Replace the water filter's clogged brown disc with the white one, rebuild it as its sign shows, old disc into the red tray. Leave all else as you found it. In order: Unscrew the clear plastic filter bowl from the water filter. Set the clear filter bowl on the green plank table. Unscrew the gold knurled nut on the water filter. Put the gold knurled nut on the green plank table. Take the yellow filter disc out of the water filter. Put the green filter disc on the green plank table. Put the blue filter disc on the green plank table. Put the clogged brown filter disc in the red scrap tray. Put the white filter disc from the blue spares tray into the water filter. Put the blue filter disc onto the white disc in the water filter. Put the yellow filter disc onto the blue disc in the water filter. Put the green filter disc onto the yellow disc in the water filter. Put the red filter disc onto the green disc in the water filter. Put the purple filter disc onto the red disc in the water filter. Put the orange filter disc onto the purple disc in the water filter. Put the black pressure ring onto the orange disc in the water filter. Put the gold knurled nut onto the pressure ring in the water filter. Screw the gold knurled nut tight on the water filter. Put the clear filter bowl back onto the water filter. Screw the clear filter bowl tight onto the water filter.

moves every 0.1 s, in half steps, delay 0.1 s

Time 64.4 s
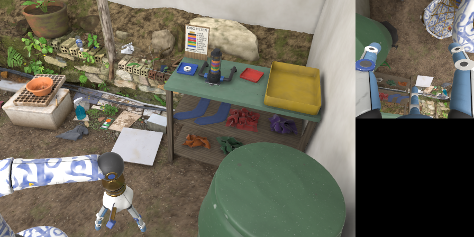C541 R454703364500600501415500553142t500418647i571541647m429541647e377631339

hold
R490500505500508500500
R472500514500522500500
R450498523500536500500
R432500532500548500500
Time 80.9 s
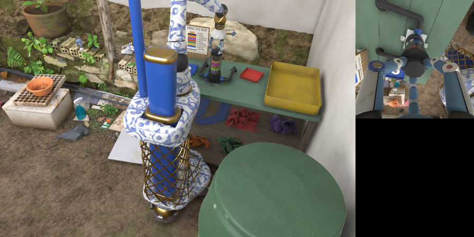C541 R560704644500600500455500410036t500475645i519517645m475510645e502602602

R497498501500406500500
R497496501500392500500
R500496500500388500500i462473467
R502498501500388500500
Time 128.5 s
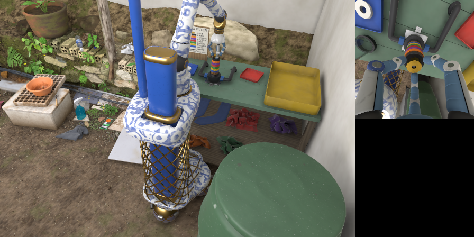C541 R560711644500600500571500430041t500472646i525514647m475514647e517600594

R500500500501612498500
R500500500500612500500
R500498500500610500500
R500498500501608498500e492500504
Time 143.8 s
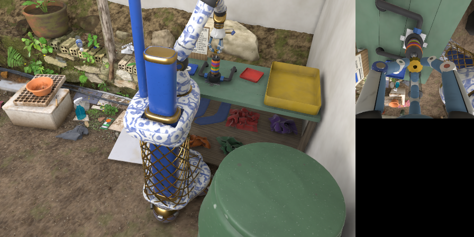C541 R557702642500600500433500426026t500479645i519511646m482511645e530599575

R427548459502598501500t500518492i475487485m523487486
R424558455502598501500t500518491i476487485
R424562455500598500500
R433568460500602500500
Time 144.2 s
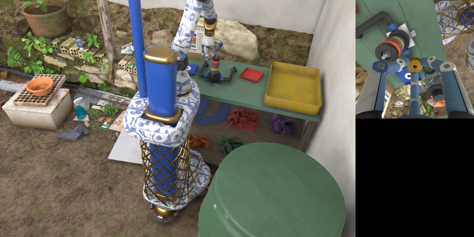C541 R541714632500600500400500491026t500479645i518511645m482510645e519596576

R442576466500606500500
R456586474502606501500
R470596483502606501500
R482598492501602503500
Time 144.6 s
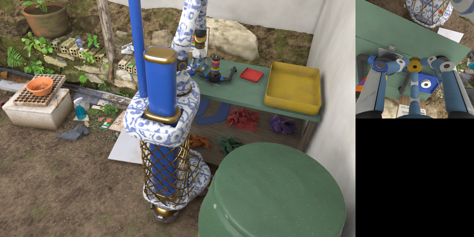C541 R530732625500600500423500564026t500479645i518511645m482510645e523600587

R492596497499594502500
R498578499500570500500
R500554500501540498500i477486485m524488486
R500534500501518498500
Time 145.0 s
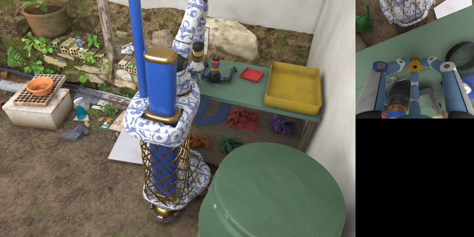C541 R528751625499600500473500596026t500479645i518511645m482510645e525609607

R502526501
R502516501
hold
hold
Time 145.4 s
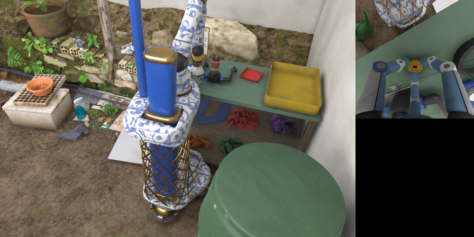C541 R528755625500600500478500598026t500480645i518511645m482511645e525612611

Rt500517492i478487487m522488487
R498502499500496500500t500508497i489493495m511494495
R498502499500492500500t500499500i499500500m500500501
Ri501500500m499501500
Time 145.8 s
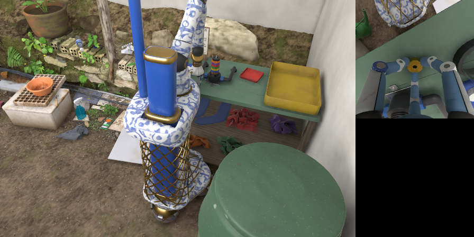C541 R528755625500600500475500597027t500479645i519511646m481511645e524612611

Rt500498500i501501500m499501500
Rt500498500i502501500m499501500
R500496500t500497500i502501500m498501500
R500474500500506500500t500490500i509505500m491505500
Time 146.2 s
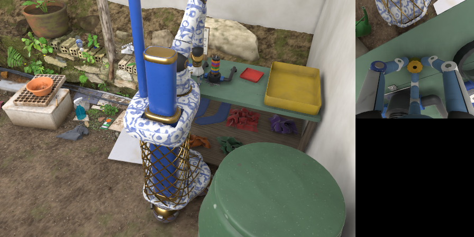C541 R528755625500600500475500597032t500476646i521512646m479512646e524612611

R500446500500514500500t500485501i513507501m486508501
R501420498500518500500t500481501i517510501m483510501
R503404499500520500500t500485501i514508501m486508501
R502398501500522500500i509505500
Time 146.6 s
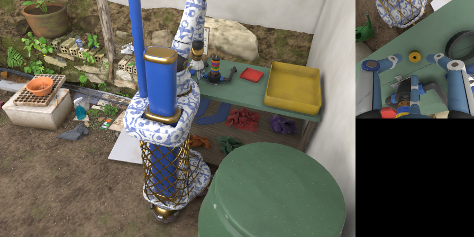C541 R528740625500600501487500599068t500457647i536521647m464521647e521601594

R505398504499522502500
R520402511499522502500
R533406520499522502500
R549416529499522502500
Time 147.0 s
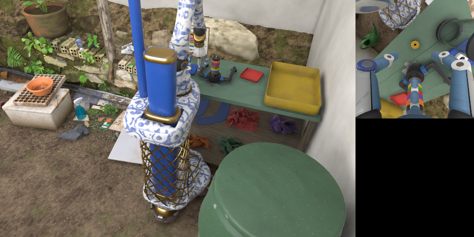C541 R532718627500600501503499600077t500454647i540523647m460523647e510594577

R563430538500522500500
R574440544500522500500
R579448546498522499500
R581456547498522499500
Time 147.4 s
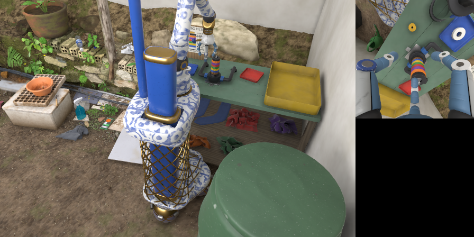C541 R547705636500600500520500598077t500454647i540523647m460523647e513595578

R579466546500522500500
R560506535501520498500
R535548520501518498500
R515568511
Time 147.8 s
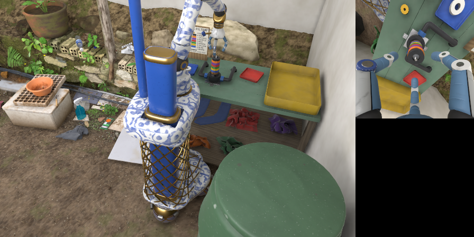C541 R560705643499600500534501594077t500454647i540523647m460523647e523599585

R503572503
R500572500
R500572500
R500566500
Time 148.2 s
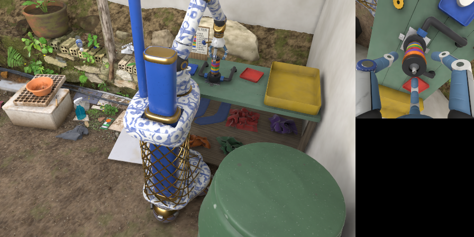C541 R560721644500600500535500594077t500454647i540523647m460523647e530604592

R498558499
R501546498
R500532500
R500516500
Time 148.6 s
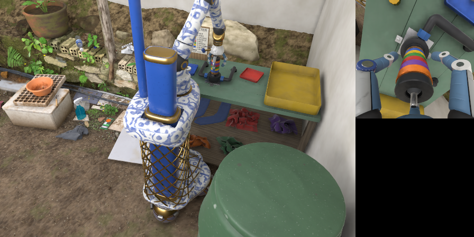C541 R560732644500600500535500593077t500454647i540523647m460523647e534608597

hold
R500500500
hold
Rt500503500i498499500m503499500
Rt500505500i496497500m504497500
Rt500505500m504497500
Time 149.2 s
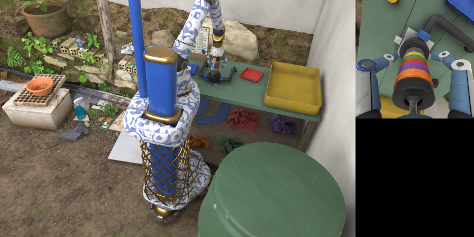C541 R560732644500600500535500594075t500455647i540523647m460523647e534608597

Rt500505500i496497500m505497500
Rt500505500i496498500m505497500
Rt500506500i495498500m505497500
Rt500506500i495498500m505497500
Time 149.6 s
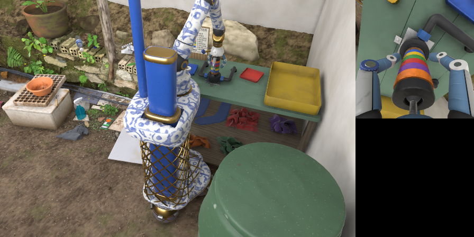C541 R560732644500600500535500594063t500461647i535520647m466519647e534608597

R500500500500502500500t500506500i495498500m505497500
Rt500503500i496497500m505497500
Rt500500499i496497500m505497500
Ri496497500m505497500
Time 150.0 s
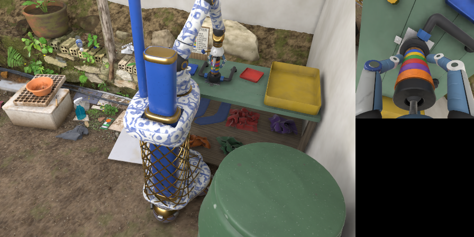C541 R560732644500600500536500593052t500466647i530518647m471516647e534608597

Rt500502499i499499499m502499499
Rt500511497i489494496m511494495
Rt500520494i479488491m521489490
R500496500t500525491i472484486m528485485
R500478500m526485487
R500458500
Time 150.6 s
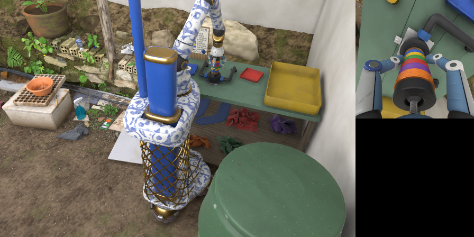C541 R560732644500600500536500593047t500468646i528517646m474514646e533607596

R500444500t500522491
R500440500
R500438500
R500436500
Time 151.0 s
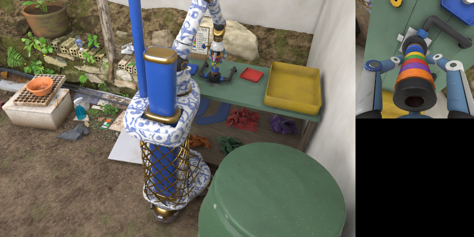C541 R560720644500600500536500593047t500468646i528517646m474514646e528602591

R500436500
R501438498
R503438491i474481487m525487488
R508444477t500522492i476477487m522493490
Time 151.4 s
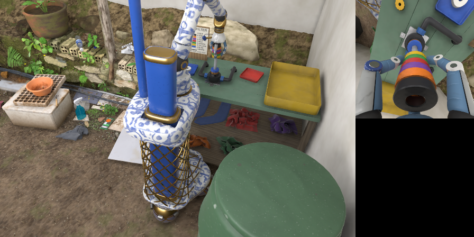C541 R560706643500600500536500593044t500468646i527522646m478509644e522599585

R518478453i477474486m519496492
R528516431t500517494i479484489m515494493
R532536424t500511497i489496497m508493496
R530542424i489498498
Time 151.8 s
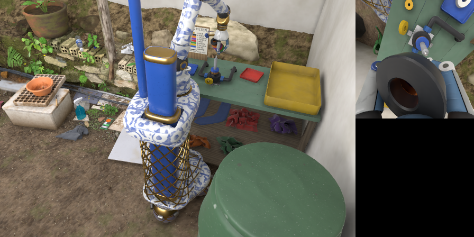C541 R565704632500600500536500593006t500485641i510505638m495504638e520597580

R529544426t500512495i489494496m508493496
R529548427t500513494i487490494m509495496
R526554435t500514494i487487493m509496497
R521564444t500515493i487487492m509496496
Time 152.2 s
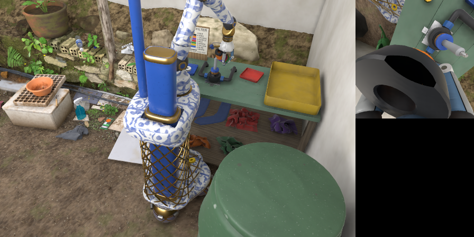C541 R571715616500600501536500593001t500487642i507508641m498500637e525598578

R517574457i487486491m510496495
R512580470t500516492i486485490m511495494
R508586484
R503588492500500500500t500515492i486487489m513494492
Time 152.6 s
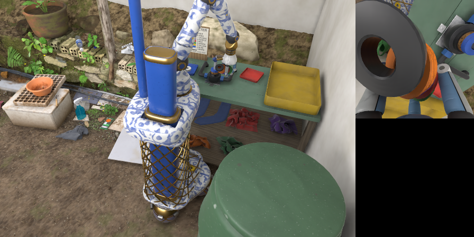C541 R575732608500600500536500593000t500490643i506506642m498500639e537604581

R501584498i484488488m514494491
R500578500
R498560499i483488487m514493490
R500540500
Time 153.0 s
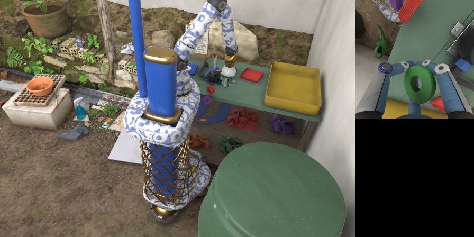C541 R575750607499600500536500593000t500490643i506506643m498500640e548613588

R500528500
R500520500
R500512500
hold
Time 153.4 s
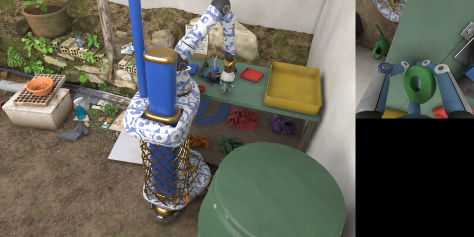C541 R575756607500600500536500593000t500490644i506506642m498500640e551617590

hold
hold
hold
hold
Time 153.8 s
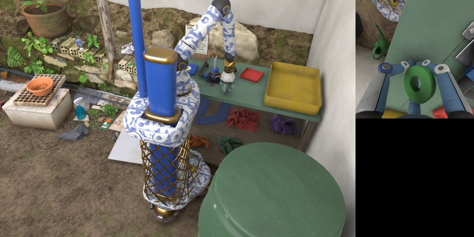C541 R575756607500600500536500593000t500490644i506506642m498500640e551617590

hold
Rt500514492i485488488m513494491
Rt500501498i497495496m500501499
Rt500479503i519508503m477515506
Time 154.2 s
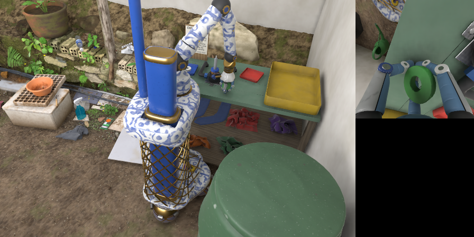C541 R575756607500600500536500593000t500490644i506506643m498500640e551617590

Rt500466503i534517504m463523507
Rt500467503i533517504m464523506
hold
hold
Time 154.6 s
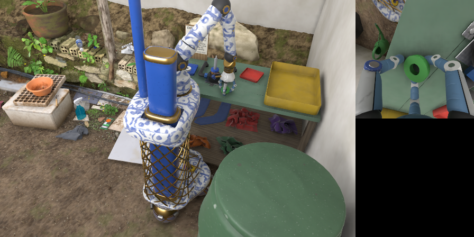C541 R575756607500600500536500593066t500457647i535520647m466520647e551617590

Ri503502500m496502500
hold
hold
hold
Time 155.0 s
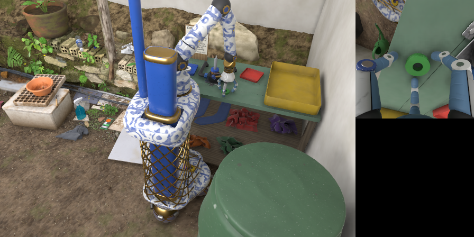C541 R575756607500600500536500593078t500453647i540523647m459523647e551617590

hold
hold
hold
hold
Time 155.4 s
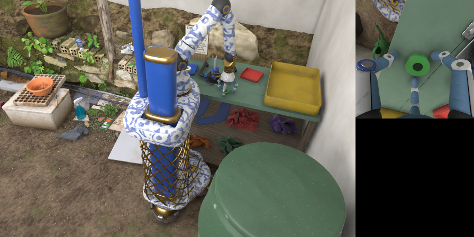C541 R575756607500600500536500593078t500453647i540523647m459523647e551617590

hold
hold
hold
hold
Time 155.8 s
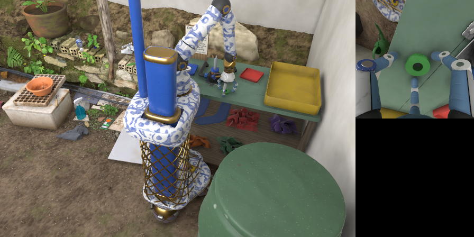C541 R575756607500600500536500593078t500453647i540523647m459523647e551617590

hold
hold
hold
hold
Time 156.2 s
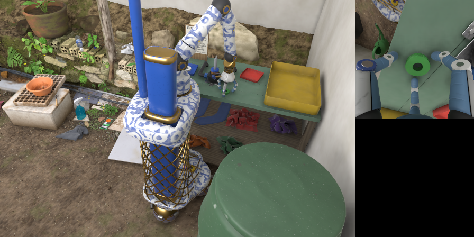C541 R575756607500600500536500593078t500453647i540523647m459523647e551617590

hold
hold
hold
hold
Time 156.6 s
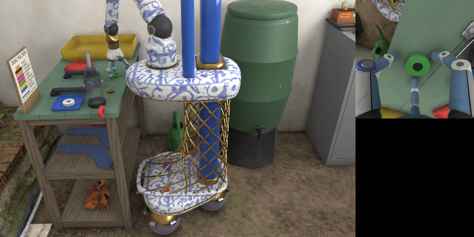C532 R408679661500600500400500503078t500453647i540523647m459523647e431540644

hold
hold
hold
hold
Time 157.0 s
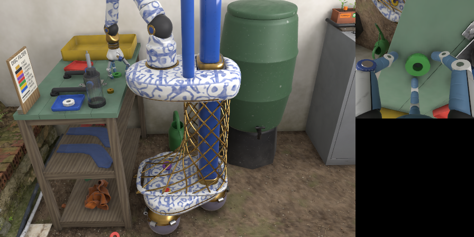C532 R408679661500600500400500503078t500453647i540523647m459523647e431540644

hold
hold
hold
hold
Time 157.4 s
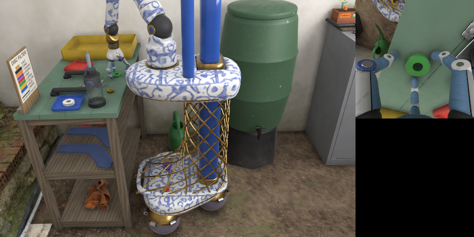C532 R408679661500600500400500503078t500453647i540523647m459523647e431540644

hold
hold
hold
hold
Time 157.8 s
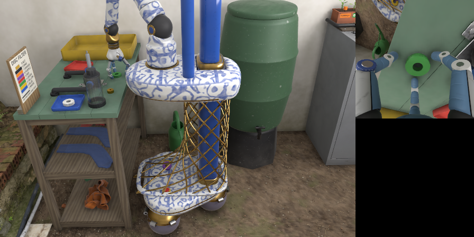C532 R408679661500600500400500503078t500453647i540523647m459523647e431540644

hold
hold
hold
hold
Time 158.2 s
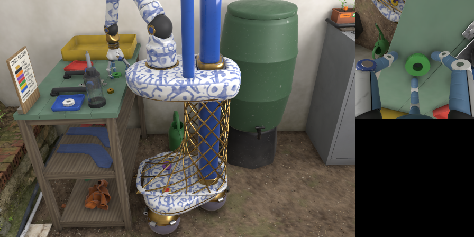C532 R408679661500600500400500503078t500453647i540523647m459523647e431540644

hold
hold
hold
hold
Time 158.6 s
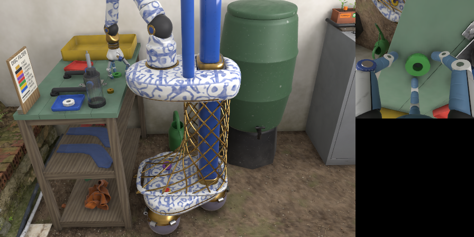C532 R408679661500600500400500503078t500453647i540523647m459523647e431540644

hold
hold
hold
hold
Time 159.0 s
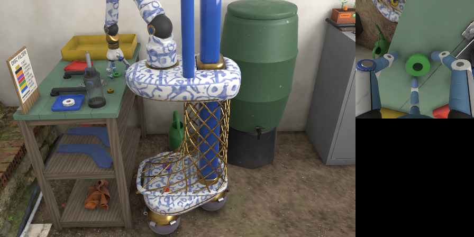C532 R408679661500600500400500503078t500453647i540523647m459523647e431540644

hold
R500472500t500497500i503502500m497502500
R501444498t500491500i508505500m493504500
R502426497500498500500t500486500i512507500m488507500
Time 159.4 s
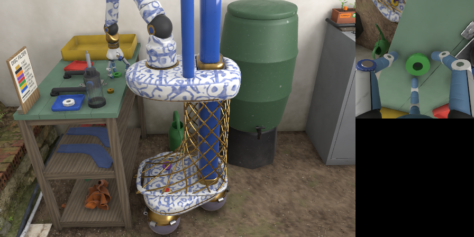C532 R407675661500600500400500503080t500452647i541524647m458524647e435536641

R502416494500494500500t500483500i515509500m485509500
R505408487498486499500t500482500i516509500m484509500
R509408476498476499500m488507500
R514410466498462499500
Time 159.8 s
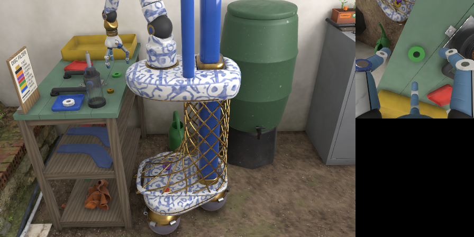C532 R408657658500600500400500496120t500432647i558534647m442534647e448525631

R517410455498450499500
R520410449498444499500
R520412445498442499500
R522412443498440499500i501501500
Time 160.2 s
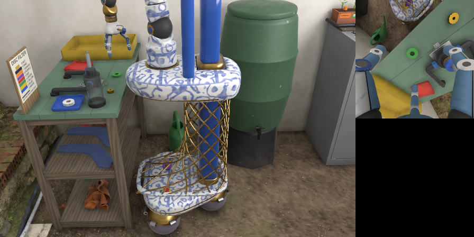C532 R412637649499600500409500459129t500428647i562536647m437536647e463517613

R522410443498440499500
R520412445498440499500
R521416448498442499500
R517428455498450499500
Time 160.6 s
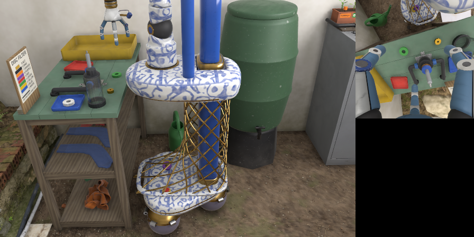C532 R417616635499600501439500421130t500427647i563537647m437536647e479517595

R512444466498464499500
R506470482498480499500
R502490494
hold
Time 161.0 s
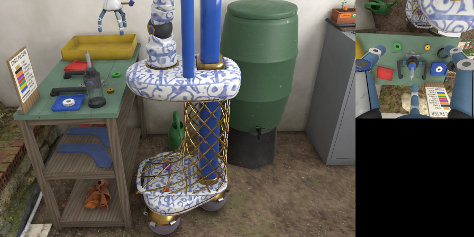C532 R419608631499600500454500411130t500427647i563537647m437536647e485518590

R499500502498500499500
hold
hold
hold
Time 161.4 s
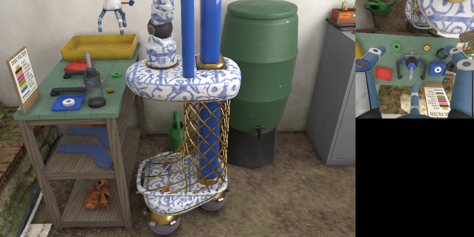C532 R419608631500600500454500411130t500427647i563537647m437536647e484518590

hold
R497476500499514502500t500505500i497498500m503498500
R490462503496532502500t500511500i492495500m508495500
R471500508493548505500t500511500i491494500m509495500
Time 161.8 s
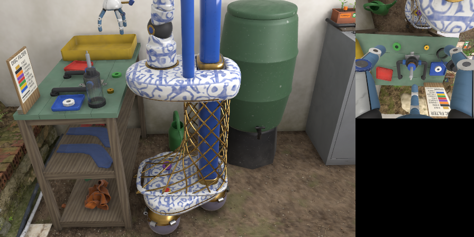C532 R419605631499600499447499415126t500430647i562536647m438536647e484518589

R452552513492558507500t500508499i491494499m509495499
R442580516491560508500t500505500i491495500m509495500
R442586513493558509500t500504500i490495500m509495500
R446590511497556510500t500504500i489494500m510494500
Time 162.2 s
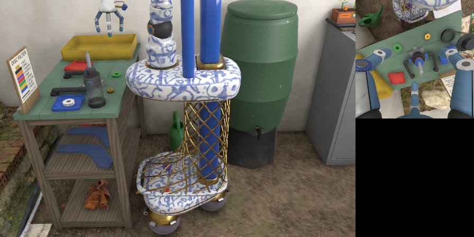C532 R408616633494600494417491444102t500440647i551529647m449529647e473516601

R451596507499556512500t500506500i491495500m509495500
R463602502497556513500t500508500i496497500m504498500
R474604497499554514500t500508500i498498500m503498500
R472596496499544517500t500498500i497498500m503498500
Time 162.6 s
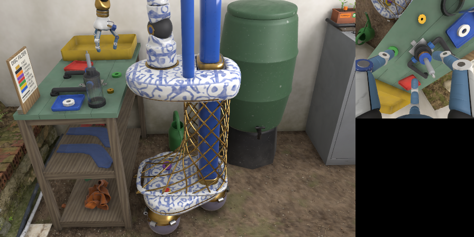C532 R399637635484599496403484483083t500448647i542524647m458524647e460518615

R461582495500530523500t500506500i486492498m514492498
R448558498500516526500t500503500i499500500m501500500
R442542500500506526500t500511499i491495498m509495498
R452538500501502521500t500501500i507504501m493504501
